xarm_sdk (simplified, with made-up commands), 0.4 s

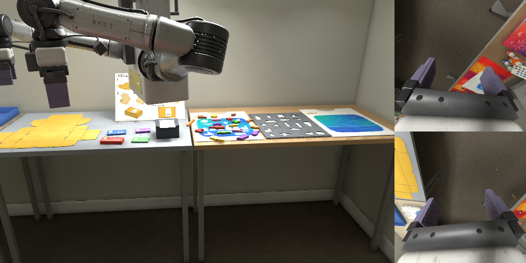R 528 0 403, 0 0 -100, 0 100 0, 94. L 367 516 447, 0 0 -100, 0 100 0, 94. Base. Camera 350 1228 613, -37 -86 -36, -92 40 -1
right.set_servo_cartesian([528.1, -0.1, 403.3, 179.9, 0.1, 180.0])
right.set_gripper_position(850)
left.set_servo_cartesian([366.5, 515.8, 447.0, 179.9, -0.1, -180.0])
left.set_gripper_position(850)
base.move(0.0, 0.0, 0.0)

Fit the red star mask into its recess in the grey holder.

right.set_servo_cartesian([527.8, -1.1, 403.3, 180.0, 0.0, 180.0])
left.set_servo_cartesian([365.9, 514.7, 446.7, 180.0, 0.0, -180.0])
base.move(-15.0, 5.1, -11.2)
